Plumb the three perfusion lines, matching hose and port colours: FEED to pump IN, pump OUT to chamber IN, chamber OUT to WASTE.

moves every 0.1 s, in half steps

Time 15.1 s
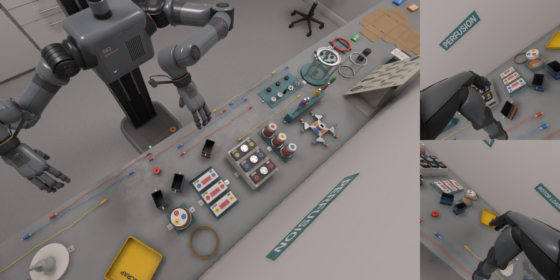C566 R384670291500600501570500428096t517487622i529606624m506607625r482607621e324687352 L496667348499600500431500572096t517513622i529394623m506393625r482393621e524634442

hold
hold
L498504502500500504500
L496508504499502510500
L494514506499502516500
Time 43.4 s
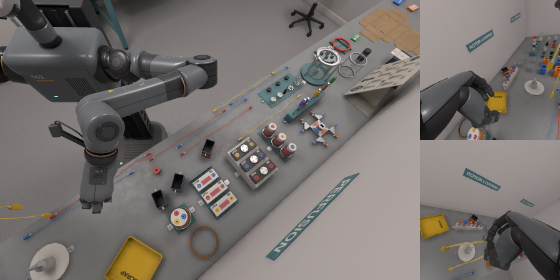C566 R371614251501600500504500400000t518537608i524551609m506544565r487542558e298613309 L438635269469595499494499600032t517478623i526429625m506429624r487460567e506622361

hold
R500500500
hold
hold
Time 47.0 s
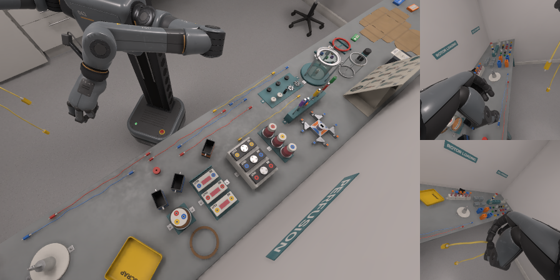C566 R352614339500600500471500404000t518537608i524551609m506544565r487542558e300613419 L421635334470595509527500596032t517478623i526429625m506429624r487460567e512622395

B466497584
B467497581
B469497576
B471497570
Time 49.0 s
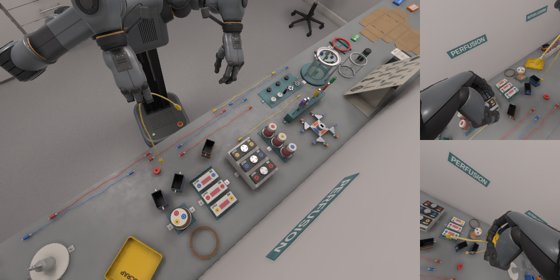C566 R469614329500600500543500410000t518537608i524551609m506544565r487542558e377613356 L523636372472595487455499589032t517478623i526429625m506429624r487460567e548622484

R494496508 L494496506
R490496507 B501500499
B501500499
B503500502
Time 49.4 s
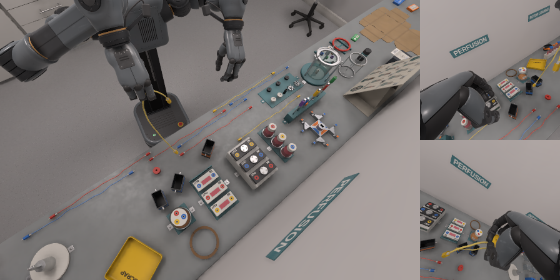C566 R469614330501600500544500410000t518537608i524551609m506544565r487542558e379613354 L523635373472595486454500589032t517478623i526429625m506429624r487460567e549622485

B504500505
B505500508
B506500510
B507500511
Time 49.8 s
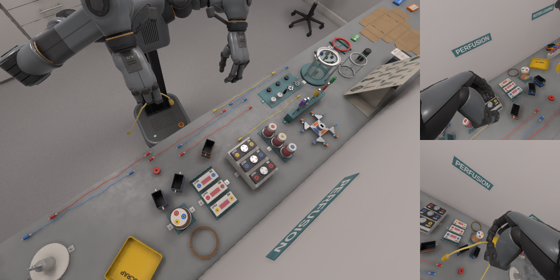C566 R474614329500600500546500411000t518537608i524551609m506544565r487542558e382613351 L527635373472595486452500588032t517478623i526429625m506429624r487460567e549622485

B508500511
B508500512
B509500513
B509500514
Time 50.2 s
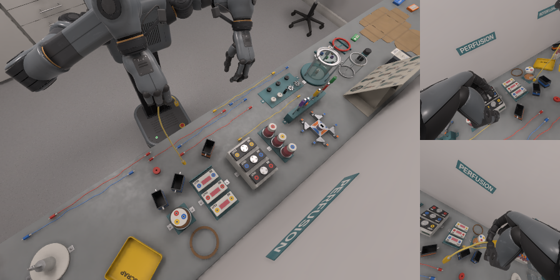C566 R480614327500600500549500413000t518537608i524551609m506544565r487542558e388613347 L532635374473595485449500586032t517478623i526429625m506429624r487460567e550622486

B510500514
B510500514
B510500515
B510500515
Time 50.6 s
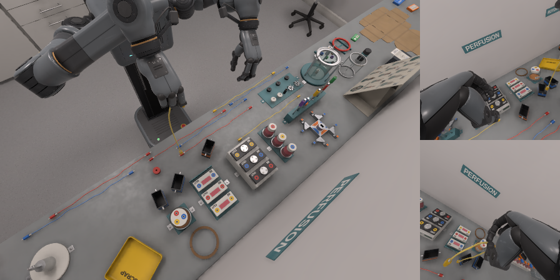C566 R488614327500600500553500415000t518537608i524551609m506544565r487542558e396613342 L538635375474595483445500584032t517478623i526429625m506429624r487460567e552622488

B511500515
B511500515
B510500515
B510500515
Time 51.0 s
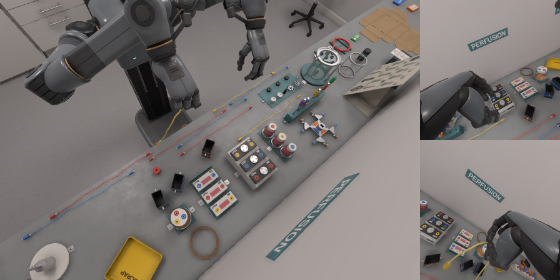C566 R497614326500600500557500418000t518537608i524551609m506544565r487542558e404613337 L544635376475595482442500581032t517478623i526429625m506429624r487460567e553622490

B510500514
B509500513
B509500512
B508500511
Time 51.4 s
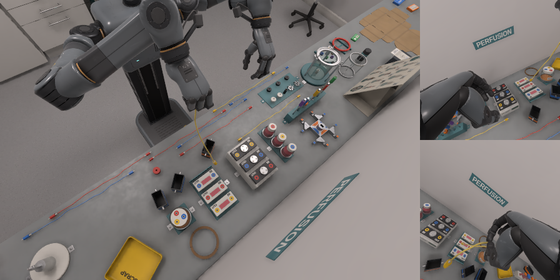C566 R505614325500600500560500420000t518537608i524551609m506544565r487542558e411613332 L550635378475595481438500579032t517478623i526429625m506429624r487460567e554622492

B507500510
B507500509
B506500508
B505500507
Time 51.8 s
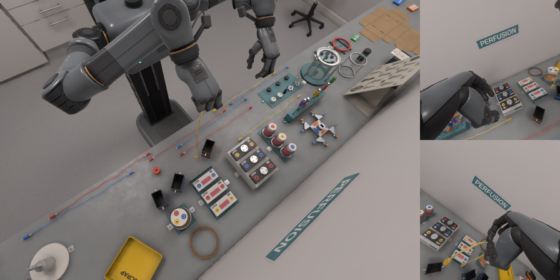C566 R510614325500600500562500422000t518537608i524551609m506544565r487542558e417613329 L554635379476595481436500577032t517478623i526429625m506429624r487460567e554622493

B504500505
B503500504
hold
L498498500 B501500501
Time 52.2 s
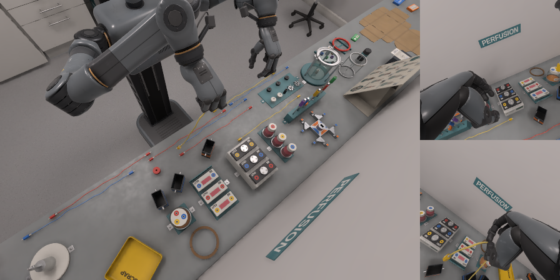C566 R512614325500600500563500422000t518537608i524551609m506544565r487542558e419613328 L555635379476595480435500576032t517478623i526429625m506429624r487460567e554622494

hold
B501500501
hold
B502500502
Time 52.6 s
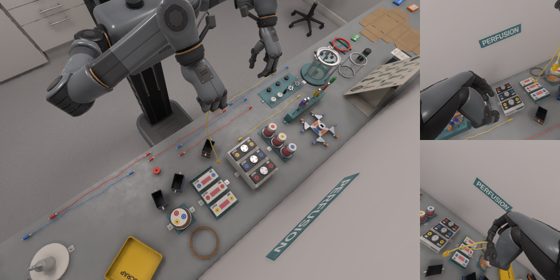C566 R513614325500600500563500422000t518537608i524551609m506544565r487542558e420613328 L555635379476595480435500576032t517478623i526429625m506429624r487460567e555622494

B503500504
B503500505
B503500506
B504500506
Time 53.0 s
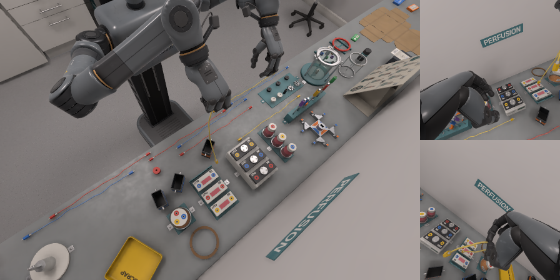C566 R515614325500600500564500423000t518537608i524551609m506544565r487542558e422613327 L557635380476595480434500575032t517478623i526429625m506429624r487460567e555622494

B505500507
B505500507
B505500507
B505500507
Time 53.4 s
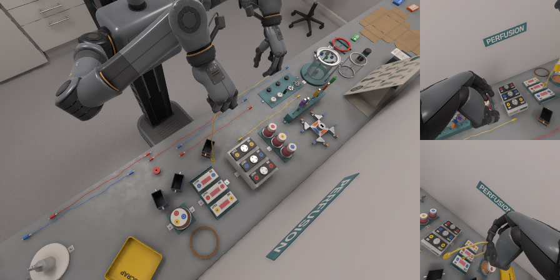C566 R519614325500600500566500425000t518537608i524551609m506544565r487542558e426613325 L560635381477595479433500574032t517478623i526429625m506429624r487460567e555622495

B505500507
B505500508
B505500508
B505500507
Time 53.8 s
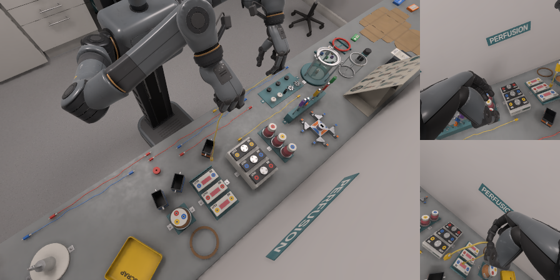C566 R524614326500600500568500426000t518537608i524551609m506544565r487542558e430613323 L563635382477595479431500572032t517478623i526429625m506429624r487460567e556622496

B505500506
B504500506
B504500506
B504500505
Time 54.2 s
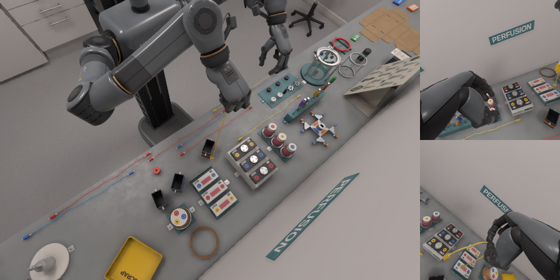C566 R527614326500600500569500427000t518537608i524551609m506544565r487542558e434613322 L566635383478595478429500571032t517478623i526429625m506429624r487460567e556622497

B503500504
B502500504
B502500503
B502500502
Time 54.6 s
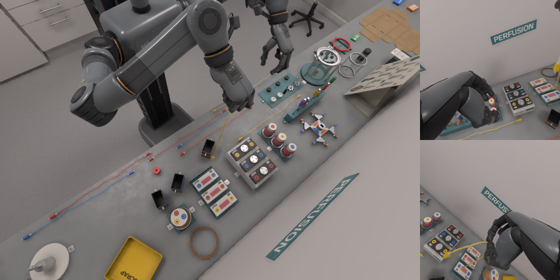C566 R529614326500600500570500428000t518537608i524551609m506544565r487542558e436613321 L567635384478595478429500570032t517478623i526429625m506429624r487460567e556622498

hold
hold
hold
hold
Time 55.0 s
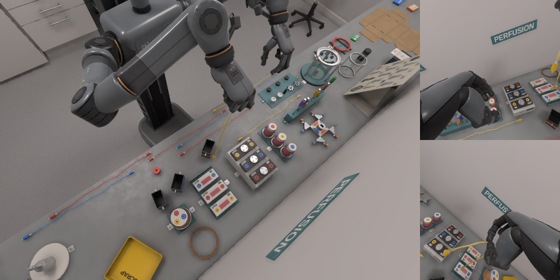C566 R529614326500600500570500428000t518537608i524551609m506544565r487542558e437613321 L567635384478595478429500570032t517478623i526429625m506429624r487460567e556622498

hold
hold
hold
L492502494
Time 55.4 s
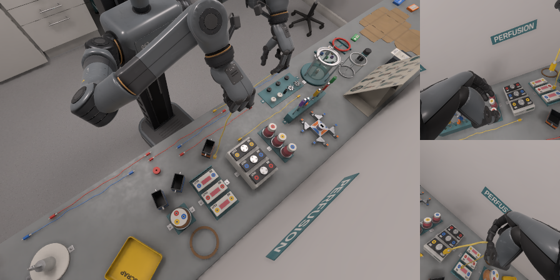C566 R529614326500600500570500428000t518537608i524551609m506544565r487542558e436613321 L567635384478595478429500570032t517478623i526429625m506429624r487460567e556622498

L483504485
L472508470
L460512458
L449516447
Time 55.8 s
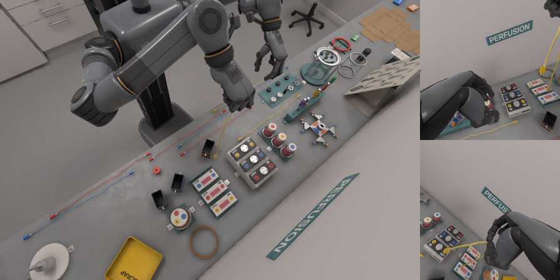C566 R529614326500600500570500428000t518537608i524551609m506544565r487542558e436613321 L560637377478595478429499570032t517478623i526429625m506429624r487460567e560625491

R500500500 L443518440
L445516445
L453514455
L468510470
